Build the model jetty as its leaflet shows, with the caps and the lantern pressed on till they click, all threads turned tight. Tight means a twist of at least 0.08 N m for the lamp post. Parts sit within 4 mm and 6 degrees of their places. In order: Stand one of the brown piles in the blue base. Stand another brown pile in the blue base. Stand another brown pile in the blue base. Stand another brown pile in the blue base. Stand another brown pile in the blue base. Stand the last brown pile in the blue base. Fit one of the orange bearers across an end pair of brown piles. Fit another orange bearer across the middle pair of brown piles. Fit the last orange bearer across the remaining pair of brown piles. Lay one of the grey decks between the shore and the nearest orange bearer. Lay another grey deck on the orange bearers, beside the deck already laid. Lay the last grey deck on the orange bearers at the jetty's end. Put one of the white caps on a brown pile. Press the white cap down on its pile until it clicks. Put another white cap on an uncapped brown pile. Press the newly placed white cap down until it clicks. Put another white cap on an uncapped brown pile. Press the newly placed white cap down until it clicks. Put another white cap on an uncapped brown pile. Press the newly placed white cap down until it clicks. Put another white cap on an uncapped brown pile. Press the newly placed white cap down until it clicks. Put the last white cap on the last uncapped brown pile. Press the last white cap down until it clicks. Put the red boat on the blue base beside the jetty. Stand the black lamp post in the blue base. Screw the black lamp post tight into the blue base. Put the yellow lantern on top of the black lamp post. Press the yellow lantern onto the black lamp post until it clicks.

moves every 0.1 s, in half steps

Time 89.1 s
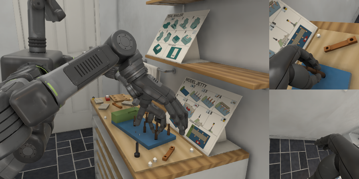C516 R517560378500600500597500477096t515488623i521606624m504606625r487607622l472604602e442539331 L526616480499600501401499517005t516465624i524446625m506445625r490457556l478458551e468556556

hold
L496498505
hold
Li498507497
hold
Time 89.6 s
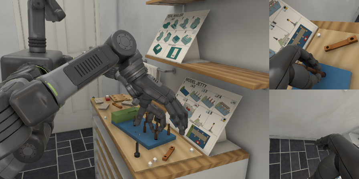C516 R517560378500600500597500477096t515488623i521606624m504606625r487607622l472604602e442539331 L526617481499600501401499517005t516465624i524446625m506445625r490457556l478458551e467556556

hold
L500498500
L502500501
L500506500
L499510502
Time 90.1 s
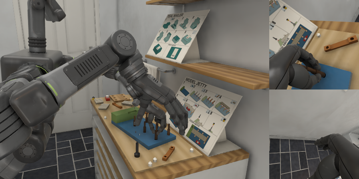C516 R517560378500600500597500477096t515488623i521606624m504606625r487607622l472604602e442539331 L526617481499600501401499517005t516465624i524446625m506445625r490457556l478458551e467557556

L499510502
hold
hold
hold
L497508500t501490497i498505498m500504498
L497516500t500497499i499502499m500501499
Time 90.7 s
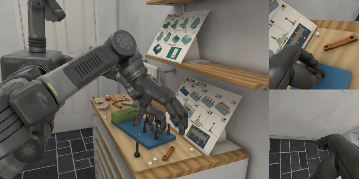C516 R517560378500600500597500477096t515488623i521606624m504606625r487607622l472604602e442539331 L526619481500600501401499517005t516466624i524446625m506445625r490457556l478458551e467558556

L499516502t500501500i500499500m500499500
L499506502t500501500m500499500
Lt500502500i500498500m500498500
L497492500t500502500i500498500m500497500
L499478502t500506500i500492500m500492500r500501501l500501501e503482502
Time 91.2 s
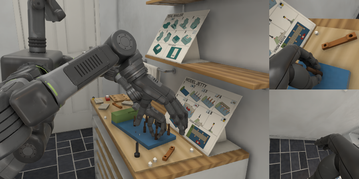C516 R517560378500600500597500477096t515488623i521606624m504606625r487607622l472604602e442539331 L526621481499600501401499517010t515468624i524443625m506443625r490457556l478458551e467559555

L498456503t500510500i500487500m500487500r500501502l500500503
L493426515500498500500t500515500i500483500m500484500r500502506l500501504
L485408532498494499500t500511500i500486500m500487500r500501504l501503504
L467430571500486500500t500506500r500503504l501502505e469460559
L450468606500480500500r500502503l500500503e446476582
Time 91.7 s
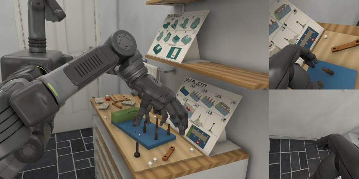C516 R517560378500600500597500477096t515488623i521606624m504606625r487607622l472604602e442539331 L523606487500600500401500513043t515483624i524424625m506424625r490459561l478461556e465551562

L441492627500476500500r500501503l500500503e429490594
L441498631500474500500r500500502e420498590
L441500631499474502500r500500502e411498585
L441500627499474502500r500500502l501500501e406492579
L440502628500474500500r500499501e397492574
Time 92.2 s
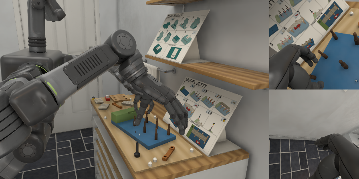C516 R517560378500600500597500477096t515488623i521606624m504606625r487607622l472604602e441539331 L511605515500600500400500493045t515483624i524423625m506424625r490461565l478461559e444549585

L443500628502474501500r500499501e394490564
L443500628502474501500e388492555
L442502630500474500500e383490546
L441508627500476500500
L444514627500476500500
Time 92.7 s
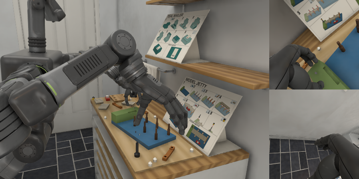C516 R517560378500600500597500477096t515488623i521606624m504606625r487607622l472604602e441539331 L495606550500600500405500469045t515483624i524423625m506424625r490460566l479461560e415547598

L444528624500474500500
L447538623500474500500
L446548621502476501500
L446550621502476501500
L449548615500478500500
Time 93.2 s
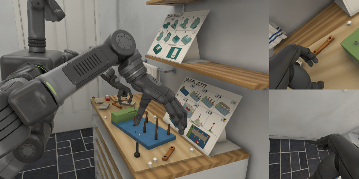C516 R517560378500600500597500477096t515488623i521606624m504606625r487607622l472604602e441539331 L482616580500600500413500450045t515483624i524423625m506424625r490460566l479461560e391546600

L452544607500478500500
L462534584500482500500
L477522556500488500500
L490510525
L498502509
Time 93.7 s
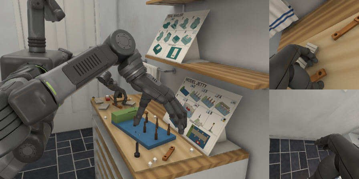C516 R517559379500600500597500477096t515488623i521606624m504606625r487607622l472604602e441539331 L473623598500600499420500440045t515483624i524423625m506424625r490460566l479461560e382544599

hold
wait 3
L501500498
L502500497
L502500497
hold
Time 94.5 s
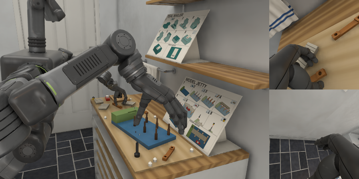C516 R517560378500600500597500477096t515488623i521606624m504606625r487607622l472604602e442539331 L474623598500600500420500440045t515483624i524423625m506424625r490460566l479461560e383544599

hold
L500512500t500498500i499502500m500502500
L500526500t500495500i499505500m500505500
L500532500t500495500
L503526500t500495500i500505500m500505500
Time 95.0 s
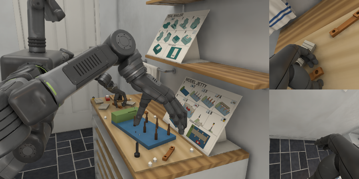C516 R517560378500600500597500477096t515488623i521606624m504606625r487607622l472604602e442539331 L474628598500600500420500440036t515479624i523428625m506428625r490460566l479461560e384545600

L503514500t500496500i500505500m500505500
Lt500496500i500505500m500505500
Lt500496500i500505500m500505500
Lt500495500i500505500m500505500
L500500500t500495500i500505500m500505500
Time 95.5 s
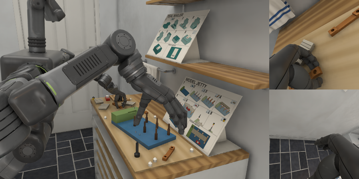C516 R517560378500600500597500477096t515488623i521606624m504606625r487607622l472604602e442539331 L474629598500600500420500440024t515474625i523435625m506435625r490460566l479461560e385545600

Lt500495500i500505500m500505500
Lt500494500i500505500m500505500
Lt500494500i500505500m500505500
Lt500493500i500505500m500505500
L502498501t500498499m500500499
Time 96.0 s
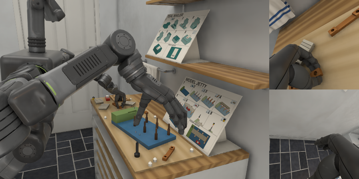C516 R517560378500600500597500477096t515488623i521606624m504606625r487607622l472604602e442539331 L474629598500600500420500440015t515471626i524441626m506441626r490460566l479461560e385545600

L502486501t500491497i500502499m500503498l500500499
L503470492500504500500t501486496i499505498m499505497r500500497l500500497
L514452460500522500500t501482495i499506497m499508497
L525444426500542500500i499507497r500500497
L534444397500558500500i499508497r500500497l501499498
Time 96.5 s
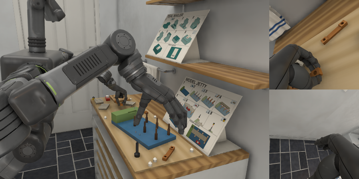C516 R517559379500600500597500477096t515488623i521606624m504606625r487607622l472604602e442539331 L476622591500600500413500451013t515469625i524441625m506440625r490460563l479461557e384544600

L539448386500564500500r500500497l501499498
L540450381500568500500l501499498
L538454383500568500500r500500497l500500498
L538456380500570500500e563500504
L539462378500570500500t502484495r500499497l500500498
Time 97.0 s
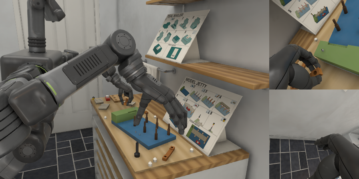C516 R517559378500600500597500477096t515488623i521606624m504606625r487607622l472604602e442539331 L486609559500600500401500511013t515469625i524441625m506440625r490460559l479460554e393545600

L542466378498572499500
L542478375498572499500l500499498
L540482377500570500500
L539484378500570500500r499499499
L537490384500568500500e613500466
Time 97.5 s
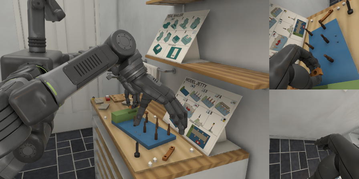C516 R517560378500600500597500477096t515488623i521606624m504606625r487607622l472604602e441539331 L496604529500600500425500566013t515469625i524441625m506440625r490459557l478459552e418546597

L533498396498560499500e601504462
L522514433498538499500i498508497r500498499l500499499e565508472
L508528471498518499500
L500524497
hold
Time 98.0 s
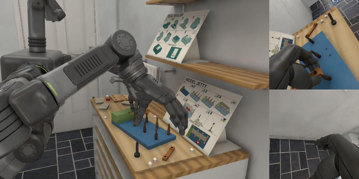C516 R517560378500600500597500477096t515488623i521606624m504606625r487607622l472604602e441539331 L500608517500600500443500582013t515469625i524441625m506441625r490457556l478458551e433548591

hold
hold
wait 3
L498498503
L496498505
hold
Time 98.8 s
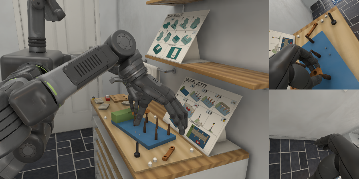C516 R517560378500600500597500477096t515488623i521606624m504606625r487607622l472604602e441539331 L500608517500600500442500582013t515469625i524441625m506441625r490457556l478458551e432548592

hold
hold
L497500500502498494500
L496502499503496490500
L496504499
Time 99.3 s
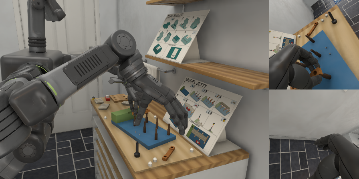C516 R517560378500600500597500477096t515488623i521606624m504606625r487607622l472604602e441539331 L500608517504600501441501581013t515469625i524441625m506441625r490457556l478458551e431548592

L497506500
L499508502500500497500
L500510500
L500510500
hold
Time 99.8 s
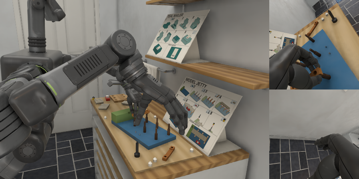C516 R517560378500600500597500477096t515488623i521606624m504606625r487607622l472604602e441539331 L500610517506600501441503581013t515469625i524441625m506441625r490457556l478458551e431549592

L499502502
hold
hold
L499510502
L499522502
L499530502
